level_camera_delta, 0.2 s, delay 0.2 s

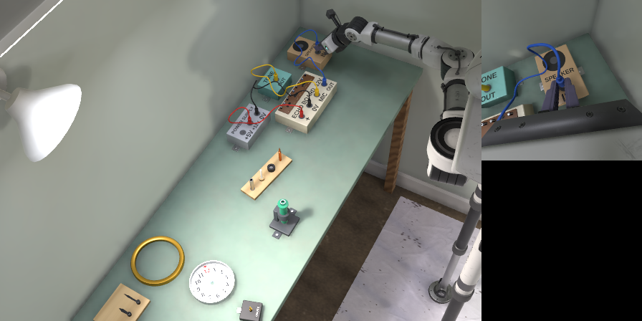R 126 1588 1637, -51 73 47, 67 -1 74, 13. Base. Camera 1669, -8 81 59, 100 10 0

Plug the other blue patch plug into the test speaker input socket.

R501525499498500497487
